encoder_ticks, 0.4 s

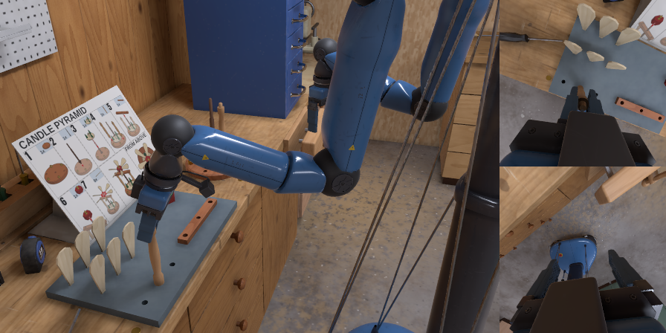R joints -6 1 113 0 -114 6, 426 -177 132, 0 0 -100, 0 -100 0, 94. L joints 52 2 115 5 -97 -14, 356 535 156, 27 20 -94, 59 -81 0, 21. Torso joints 836. Base. Camera -293 913 692, 60 -63 -48, -73 -68 -3
1975,2059,3338,2048,747,2121,94,2639,2066,3353,2107,944,1887,21,836,0,0,2048

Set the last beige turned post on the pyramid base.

1976,2059,3338,2048,747,2120,94,2624,2087,3406,2106,871,1899,0,836,0,0,2048
